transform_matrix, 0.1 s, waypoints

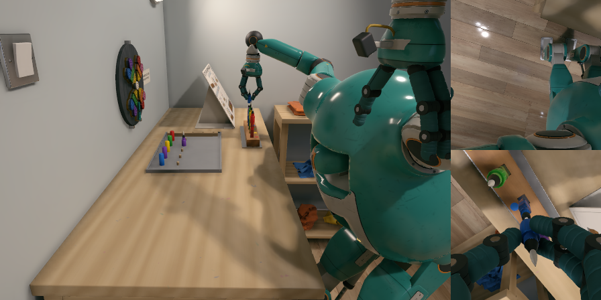R 128 -676 172, 3 -4 -100, 71 -71 5, 7, tips 0 -12 145, 12 11 146, -12 14 146. L 242 285 310, 0 0 -100, 0 -100 0, 126, tips 0 75 145, 12 -74 147, -12 -74 147. Base. Camera 580 645 441, -23 -91 -35, -97 25 0
right matrix: 0.707 0.707 0.025 0.128 0.707 -0.706 -0.039 -0.676 -0.010 0.046 -0.999 0.172; gripper: 0.007; thumb: 0.000 -0.012 0.145; index: 0.012 0.011 0.146; middle: -0.012 0.014 0.146
left matrix: 1.000 -0.001 0.001 0.242 -0.001 -1.000 0.000 0.285 0.001 0.000 -1.000 0.310; gripper: 0.126; thumb: 0.000 0.075 0.145; index: 0.012 -0.074 0.147; middle: -0.012 -0.074 0.147
base: 0.000 0.000 0.000

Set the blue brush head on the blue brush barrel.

right matrix: 0.707 0.707 0.021 0.126 0.707 -0.707 -0.015 -0.677 0.004 0.025 -1.000 0.168; gripper: 0.000; thumb: 0.000 -0.004 0.142; index: 0.012 0.006 0.143; middle: -0.012 0.006 0.143
left matrix: 1.000 0.000 0.000 0.242 0.000 -1.000 -0.001 0.285 0.000 0.001 -1.000 0.310
base: 0.000 0.000 0.001
